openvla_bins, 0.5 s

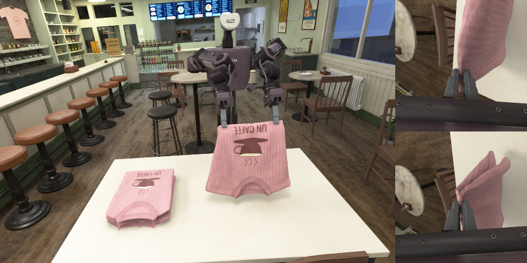R 106 -26 904, 6 99 -14, 3 14 99, 4. L 313 -40 901, 7 99 -14, 3 14 99, 7. Base. Camera 752, -7 -91 -42

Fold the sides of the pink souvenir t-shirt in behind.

117 149 143 122 138 125 4 119 145 134 124 136 125 18 128 128 128
